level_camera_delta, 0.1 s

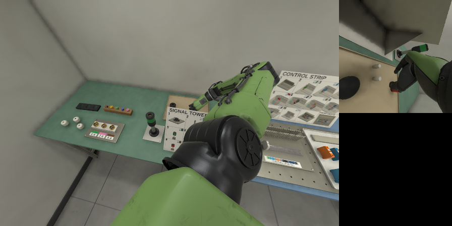R 161 636 501, -39 84 36, -71 -2 -71, 16, tips 15 25 124, 15 69 125, 6 43 75, -10 40 66. Base. Head -52 54. Camera 738, 0 81 59, 100 0 0

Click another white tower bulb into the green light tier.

R500523502499499501501t500499500i500501500m500500500r500500500 E501500
